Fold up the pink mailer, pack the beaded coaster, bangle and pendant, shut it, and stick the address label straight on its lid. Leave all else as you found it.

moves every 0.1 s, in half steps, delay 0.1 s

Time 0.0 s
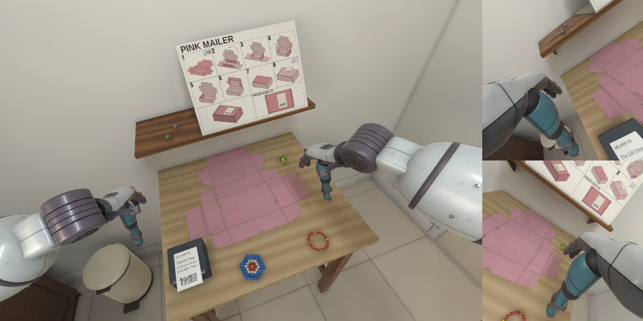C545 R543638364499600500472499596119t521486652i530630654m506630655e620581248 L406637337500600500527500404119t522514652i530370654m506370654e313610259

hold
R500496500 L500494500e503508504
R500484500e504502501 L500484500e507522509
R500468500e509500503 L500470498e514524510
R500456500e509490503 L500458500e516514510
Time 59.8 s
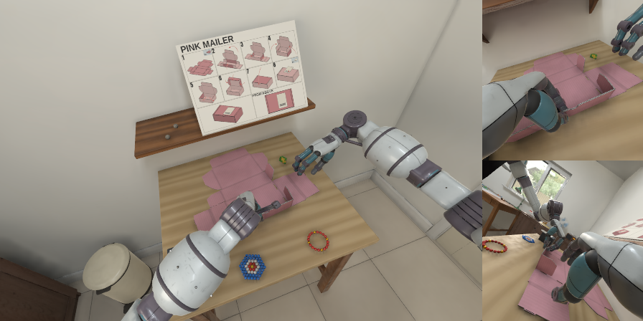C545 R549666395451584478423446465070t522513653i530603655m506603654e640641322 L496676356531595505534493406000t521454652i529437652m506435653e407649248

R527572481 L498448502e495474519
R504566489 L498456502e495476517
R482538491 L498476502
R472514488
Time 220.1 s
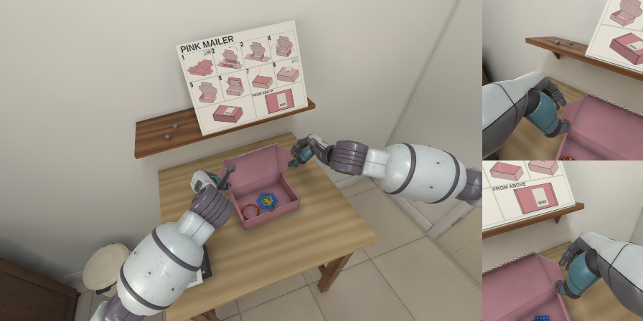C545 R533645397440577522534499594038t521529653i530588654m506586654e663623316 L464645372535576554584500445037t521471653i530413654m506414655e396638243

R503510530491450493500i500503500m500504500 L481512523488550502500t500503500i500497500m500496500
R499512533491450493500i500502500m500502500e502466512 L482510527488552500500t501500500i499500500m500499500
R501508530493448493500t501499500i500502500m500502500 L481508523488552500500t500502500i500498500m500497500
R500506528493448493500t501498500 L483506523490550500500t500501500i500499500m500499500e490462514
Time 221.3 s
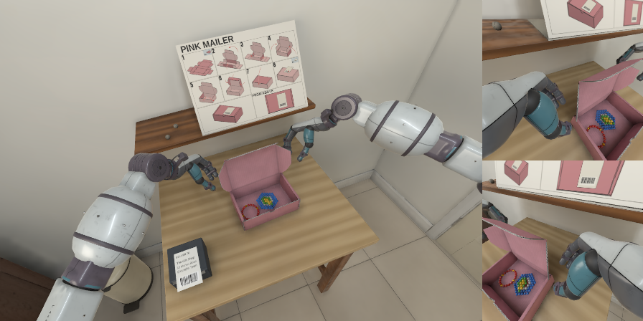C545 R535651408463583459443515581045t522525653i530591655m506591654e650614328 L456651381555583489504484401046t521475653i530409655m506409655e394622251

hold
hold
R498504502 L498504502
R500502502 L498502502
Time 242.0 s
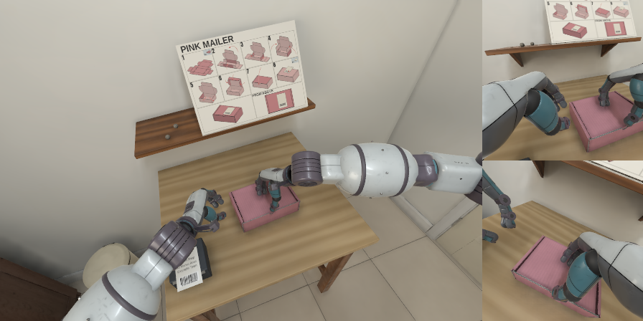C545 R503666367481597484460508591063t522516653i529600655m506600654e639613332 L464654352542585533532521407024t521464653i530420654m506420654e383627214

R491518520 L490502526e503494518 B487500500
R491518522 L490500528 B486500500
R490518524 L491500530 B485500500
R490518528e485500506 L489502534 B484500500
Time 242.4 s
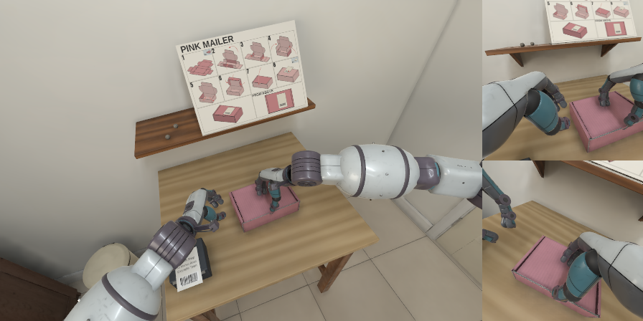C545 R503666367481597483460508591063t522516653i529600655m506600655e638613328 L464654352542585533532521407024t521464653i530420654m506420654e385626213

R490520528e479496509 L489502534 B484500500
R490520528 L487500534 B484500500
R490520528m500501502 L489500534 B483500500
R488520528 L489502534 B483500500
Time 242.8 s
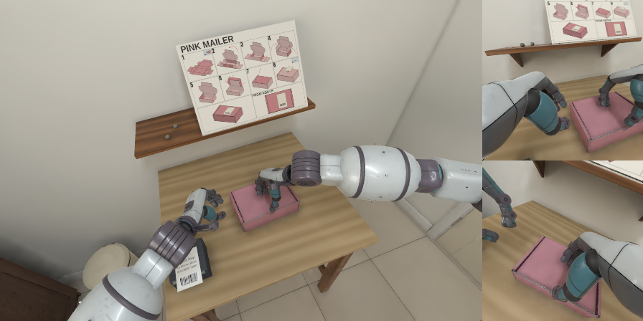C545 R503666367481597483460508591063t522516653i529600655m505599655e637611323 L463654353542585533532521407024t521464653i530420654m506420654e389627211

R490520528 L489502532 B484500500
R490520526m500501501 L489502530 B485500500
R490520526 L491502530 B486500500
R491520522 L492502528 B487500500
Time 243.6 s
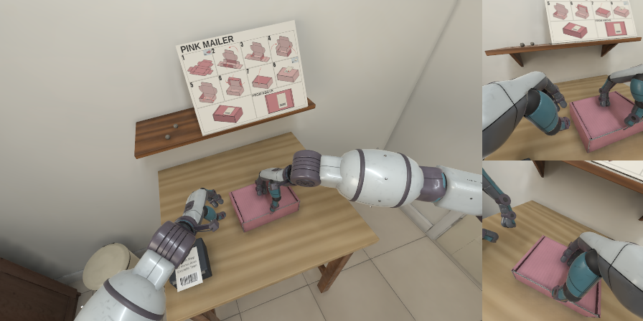C545 R503666367481597483460508591064t522516653i529600655m506600654e634612314 L464654352542585533532521407024t521464653i530420654m506420654e395626208

R495520507 L496502513 B495500500
R497520505 L497504509
B499500500
hold
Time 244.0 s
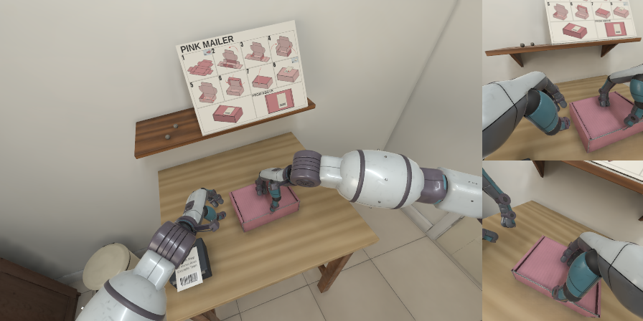C545 R503666367481597483460508591063t522516653i529600655m506600654e634612312 L464654352541585533532521408024t521464653i530420654m506420654e397627207

Rm499503502
R499518496
hold
Rm499504502
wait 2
R505476505500500500500t500504500i500497500m500497501 L481496467508494515500
R511452506t500507500i500493500m500493500 L461488433519490529500
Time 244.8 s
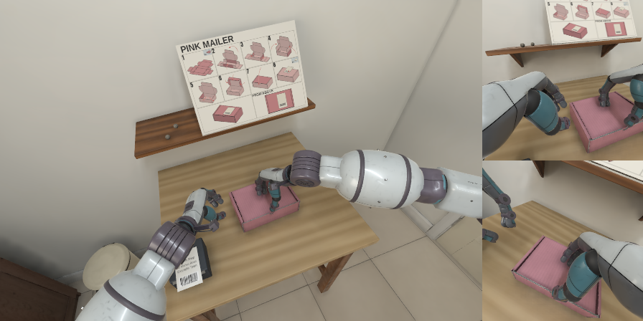C545 R503666367481597483460508591063t522516653i529600655m506600655e634612312 L463654352541585534532522408024t521464653i530420654m506420654e397627207

R513438508500494500500t500510500i500490500m500489499 L452482414524488537500
R515450508500486500500t500511500i500489500m500489499 L454482412524486537500
R519472519504474499500t500510500i500489500m500489500e514480500 L454486414524486537500
R521492529506464499500t500509500i500495500m500495500e512484500 L453490418522488539500
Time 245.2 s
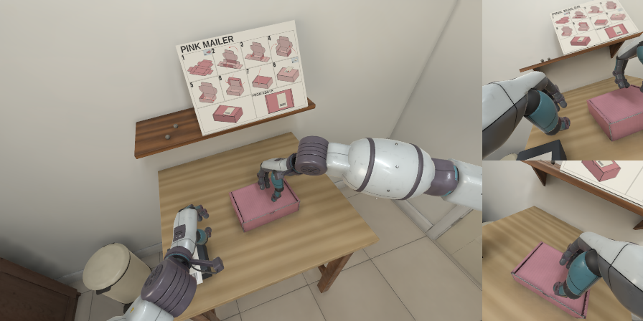C545 R506655369482597484454506588041t522527653i529589655m506588654e636608312 L452651335514585551532545417024t521464653i530420654m506420654e392627189

R521498531506458499500t500503500i500495500m500495500 L453490418522488539500
R521498529506458499500t500503500i500496500m500496500 L454490416524486537500e489482415
R520496527508458499500t500502499i500498499m500498499 L468498412525488532500e491480414
R522498527508458499500t500511498i500494499m500497499 L484508409526492526500
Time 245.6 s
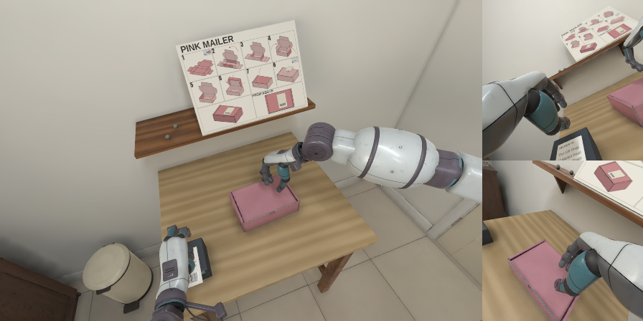C545 R511654375488598484429503571028t522533654i529582655m506581655e638605312 L441648318487575565524566429024t521464653i530420654m506420654e388624170

R523500529506458499500t499502500i500498500m500498500 L505522404527494518500
R523500529506458499500t500502500m500499500 L521532402530498513500
R521498529508458499500t501508498i500494499m500496499 L529542404530500509500e508502438
R520498527508456499500t500501500i500499500m500498500 L527550415528500508500
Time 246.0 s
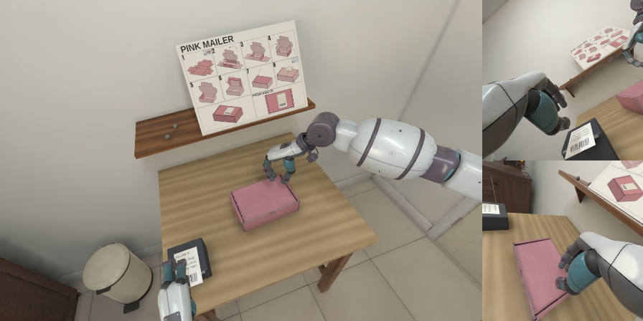C545 R516654381493599487411500546021t522538653i529579654m506580654e636606312 L442652298476558578517582445024t521464653i530420654m506420654e388622153

R520498527508456497500t500501500i500499500m500499500 L519562442526500508500
R523500529508458497500t499495502m500501501 L509576470519500507500
R521498529508458497500t500499500 L502578500511500502500
R523498529508458499500t500505499i500496499m500498500 L497566517504500501500
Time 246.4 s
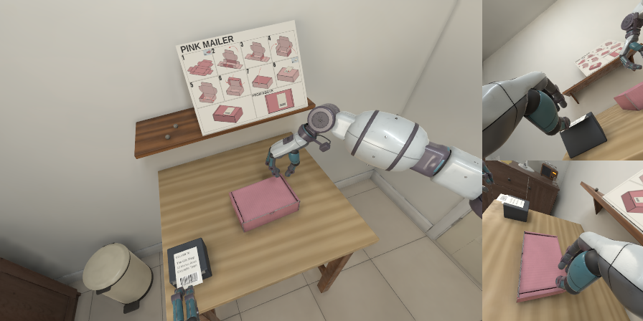C545 R521653387498600492401499516018t522539653i529577654m506578654e630607314 L445664288474543586512590458024t521464653i530420654m506420654e392628146

R520498527508458499500t500501500i500499500m500498500e456484515 L496540515
R522498527506458497500t500504500i500499500e452480514
R522496527508458497500t500497501i501502501
R520496525508460497500t500501500i500501500
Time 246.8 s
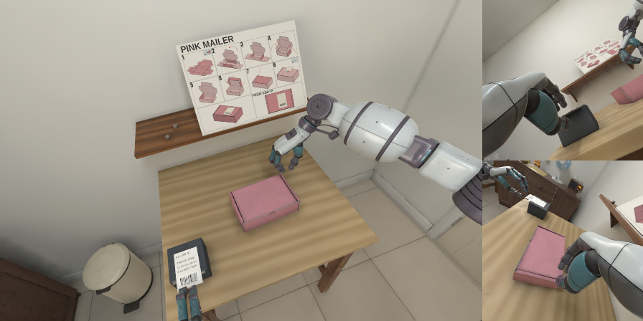C545 R526653393500600497401500485013t522542653i529575654m506576654e622605316 L445671290473542587512591459024t521464653i530420654m506420654e394635147

R513498516506474497500t500507498i500495499m500497499
Rt499500500i500501500m501500500
Rt500504499i500498500m500499500
Rt500495501i500502501
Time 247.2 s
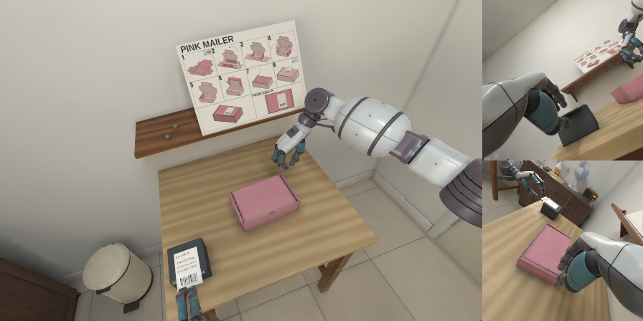C545 R528652396501600501405501470010t521544652i530574654m506575654e615604318 L445671290473543587512591459024t521464653i530420654m506420654e394635147

hold
R500500500t500496501
L499500508t500499500
L497498521t500496499i500502500m500501500e501506516
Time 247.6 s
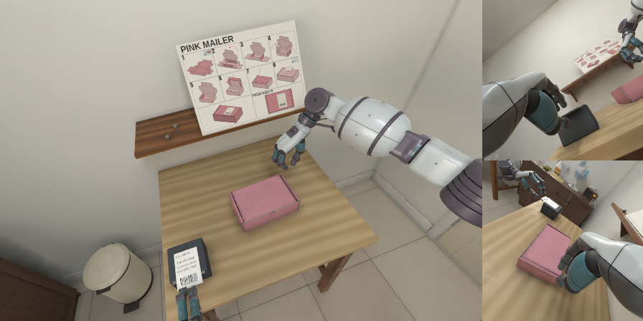C545 R528652396501600501405502470014t521541653i530575654m506575654e615603318 L445671291473543587512590459024t521464653i530420654m506420654e394635147

L494498529502500498500t500499500i500500501e503510520
L494498529t500498500i500501500e505512517
L494500527t501494499i500503499m500502499e504512515
L492500526t500501500i500502499m499500500
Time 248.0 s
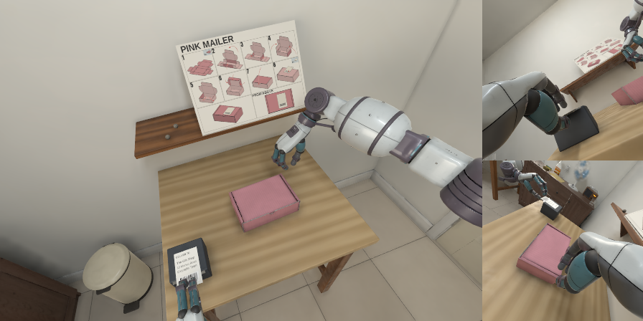C545 R528652396502600501405502470014t521541653i530575654m506575654e615603318 L444671296474542587513591460021t521462653i530421655m506420654e395637150

L493498519t500497499i500504499m500501499
L497500509t499503501i500499501m500500501
L500500502t500499500i500499500
Lt500495499i500501500m500501500
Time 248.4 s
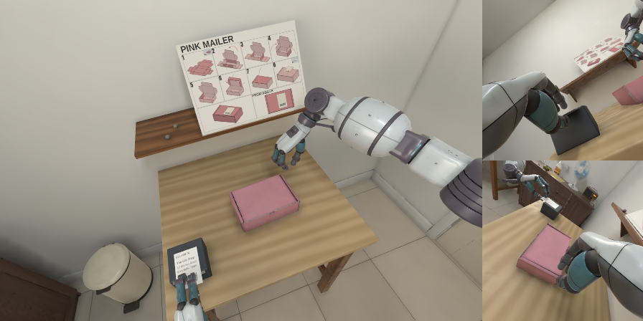C545 R528652396502600501405502470014t521541653i530575654m506575654e615603318 L443671300474542587513591460018t521461653i530423654m506421654e395638152

Lt500501500i500499500m500501500
Lt500499501i500502501m500504500
Lt500499501i500503500m500505500
Li500504500m500505500
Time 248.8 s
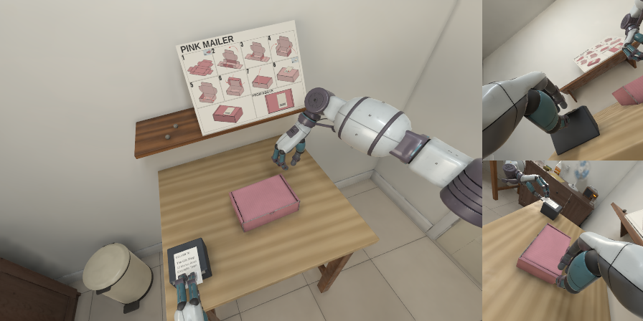C545 R528652396502600501405502470014t521541653i530575654m506575654e615603318 L443671300474542587513591460016t521460653i530423655m506424655e395638152

Lt500495500i500505500m500505500
Lt500496500i500504500m500505500
Lt500496500i500505500m500505500
Lt500496500i500505500m500505500
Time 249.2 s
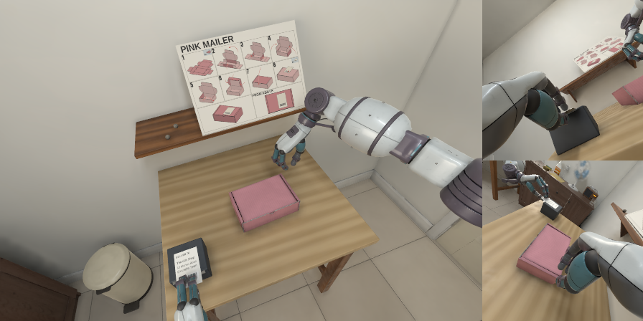C545 R528652396502600501405502470014t521541653i530575654m506575654e615603318 L443671300474542587513591460005t522454653i530429655m506430655e395638152

Lt500496500i500505500m500505500
Lt500496500i500505500m500501500
Lt500497499i500502499m500501499
Lt501492497i500504498m500503498
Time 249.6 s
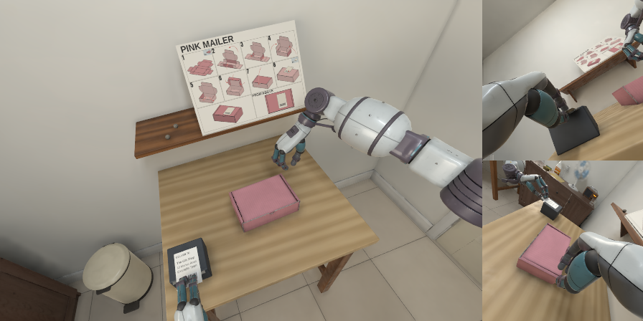C545 R528652396502600501405502470014t521541653i530575654m506575654e615603318 L443671300474542587513591460000t522453654i530433655m506433655e395638152

Lt501489496i500506497m501504498
hold
L500494500t501489496i499508497m501506497
L502480498498500502500
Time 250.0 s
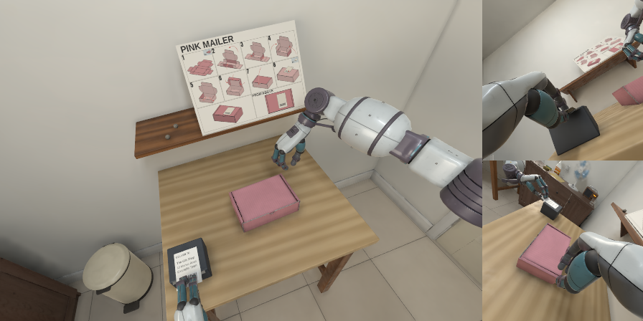C545 R528652396502600501405502470014t521541653i530575654m506575654e615603318 L443671300474542587513591460000t522451653i530433654m506433655e395638152

L502462498m500505498
L502446500502500502500
L499434506t501491497
L496430513500500500500t500495498i500505498m500502499e485470510
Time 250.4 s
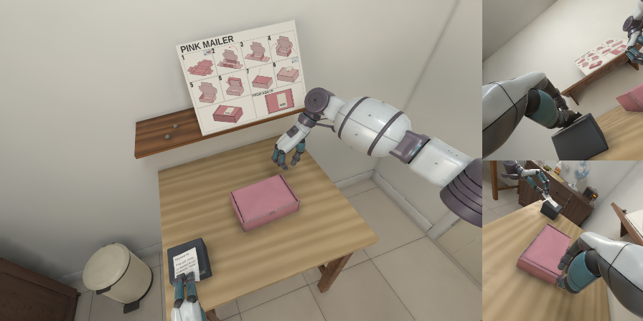C545 R528652396502600501405502470014t521541653i530575654m506575654e615603318 L443662300473541587512591460000t522450652i530434654m506435654e394635152

L497428521496500499500e484468517
L502430526496498499500e489480522
L524444537496498499500t501493498
L554472548
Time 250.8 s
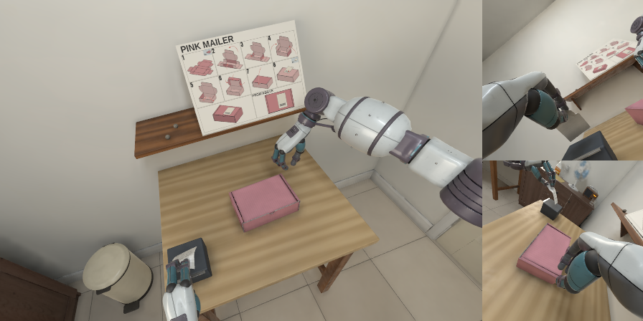C545 R528652396502600501405502470014t521541653i530575654m506575654e615603318 L443647305473544586513590458000t522450652i530434654m506435654e391630155

L574490559498498498500
L581494562t501492498i500506498e545582590
L583492562500498500500t501493498i500505498e548572596
L580494560498498500500t501494498e553566595
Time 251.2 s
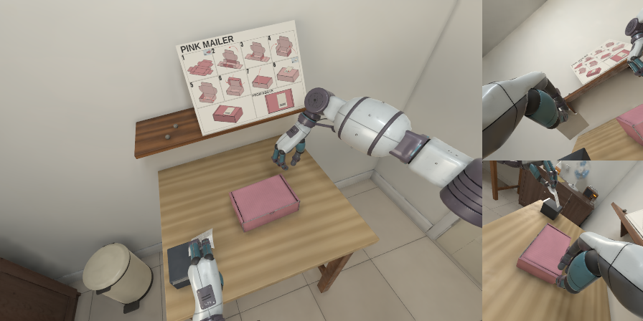C545 R528652396502600501405502470014t521541653i530575654m506575654e615603318 L458644317472545585514589457000t522450652i530434654m506435654e398644170

L580494560498498500500e557562594
L580492560498498500500e561554594
L580494560e565548593
L580494560500498498500e567540591
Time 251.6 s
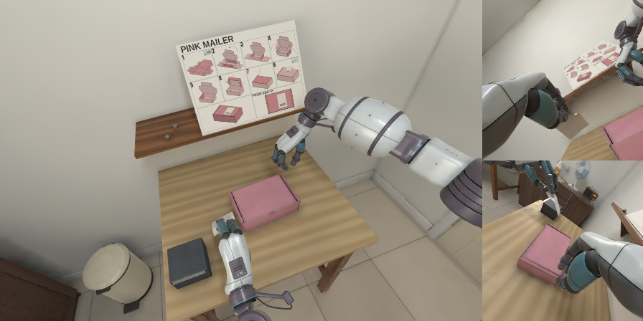C545 R528652396502600501405502470014t521541653i530575654m506575654e615603318 L475643330470546583515589456000t522450652i530434654m506435654e410658190

L576498561498498498500e568534586
L567500566t501493498e565524579
L561506567498500498500t501492497i499506498e560518574
L559506568t502490497i499507498e560512570
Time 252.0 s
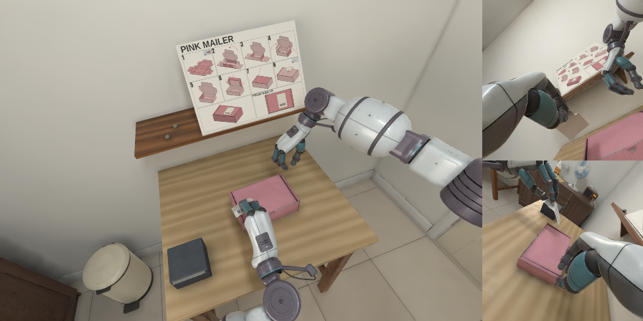C545 R528652396502600501405502470014t521541653i530575654m506575654e615603318 L491643344470548583516588455000t522450652i530434654m506435654e424665209

L559508568498502498500e559510568
L560506570t502491497m500503499e561506565
L560508570498502498500e563502563
L560506570498500498500e563498563
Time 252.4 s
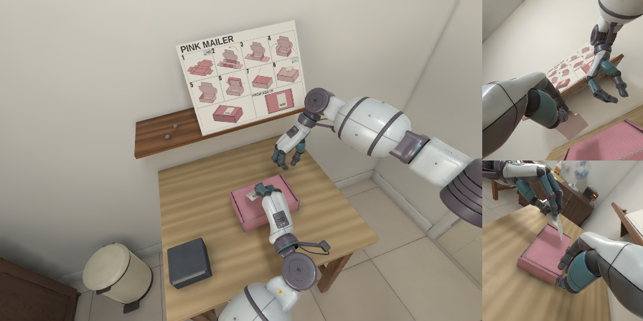C545 R528652396502600501405502470014t521541653i530575654m506575654e615603318 L503644358470549582516587454000t521450652i530434654m506435654e437667224

L547506551
L522502525
hold
L498498498500502500500t502494498i500505498m500501499
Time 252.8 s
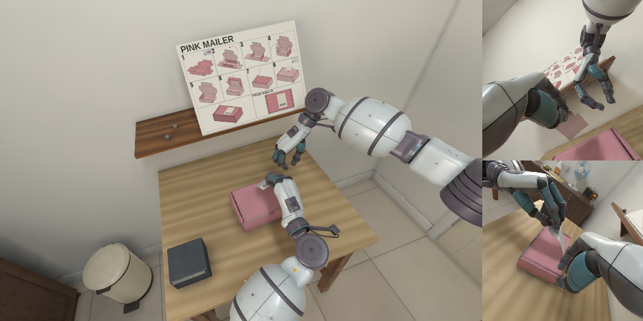C545 R528652396502600501405502470014t521541653i530575654m506575654e615603318 L511645367470550581517587453000t521450652i530434654m506435654e447667234

hold
hold
Li500504498m500501500
L498504502
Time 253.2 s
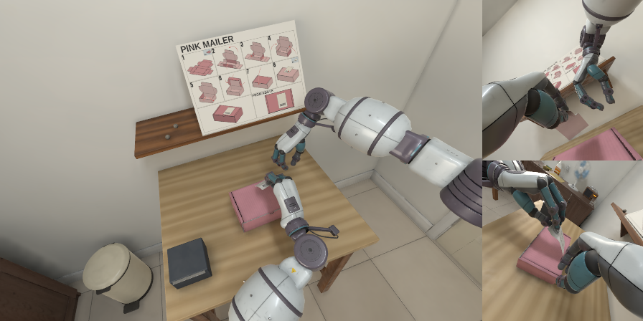C545 R528652396502600501405502470014t521541653i530575654m506575654e615603318 L511645367471550581517587453000t522450652i530435654m506435654e447667234

L492516515
L488530528
L492534524
L498532511e502502498
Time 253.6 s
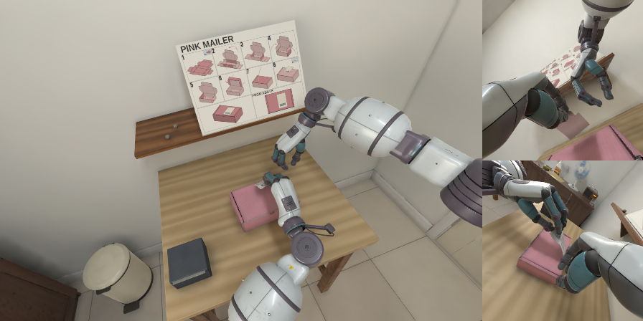C545 R528652396502600501405502470014t521541653i530575654m506575654e615603318 L510649371471550581517586453000t522450652i530434654m506435654e448667234

L500526498498500498500
L501522492496500499500
L504522489494500499500
L504520489493500497500
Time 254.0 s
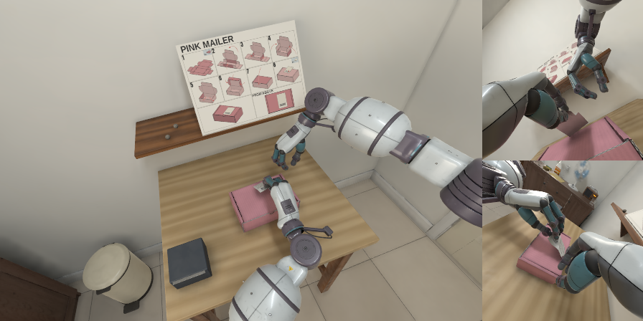C545 R528652396502600501405502470014t521541653i530575654m506575654e615603318 L510655370471552580517585451000t522450652i530434654m506435654e448668233

L504518489491500497500
L502520489491500497500
L503522491491500497500
L503520491491500497500
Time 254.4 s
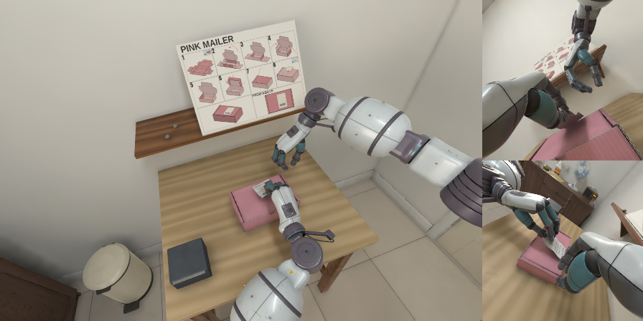C545 R528652396502600501405502470014t521541653i530575654m506575654e615603318 L511659368472557577519582446000t522450652i530434654m506435654e449670231

L503512495493500497500e498498502
hold
hold
hold
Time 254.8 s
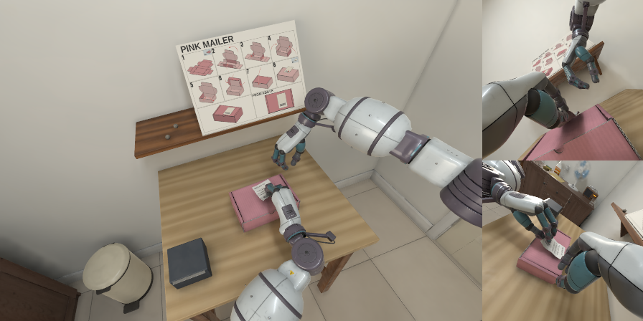C545 R528652396502600501405502470014t521541653i530575654m506575654e615603318 L511662367473560575520580443000t522450652i530434654m506435654e448670231

L498500498500502500500
L496500499500504500500
L496500499500506500500
L496500499500506500500
